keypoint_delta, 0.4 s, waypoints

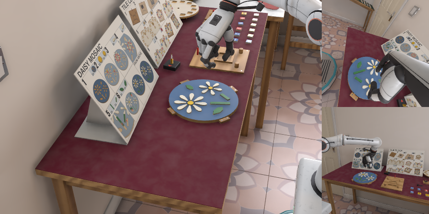R 187 830 1330, 10 99 -1, -78 7 -63, 22, tips 24 36 154, 24 97 157, 9 62 106, -14 57 93, -30 55 85. Base. Camera 969, -2 61 79, 100 3 0

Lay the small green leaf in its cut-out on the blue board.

done
